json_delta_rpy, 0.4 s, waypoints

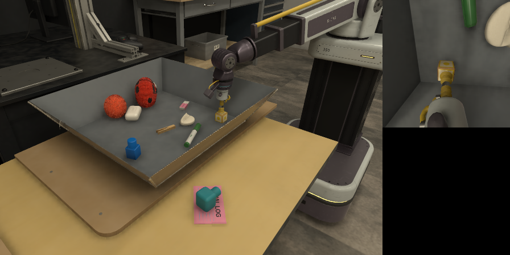R 629 -227 41, 0 0 -100, 32 -95 0, 0. Camera 1387 268 519, -65 -55 -52, -64 77 -1

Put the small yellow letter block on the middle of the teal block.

{"arm": {"position": {"x": 0.0, "y": 0.3, "z": -4.1}, "rotation": {"roll": 0.0, "pitch": -0.1, "yaw": 0.0}}}
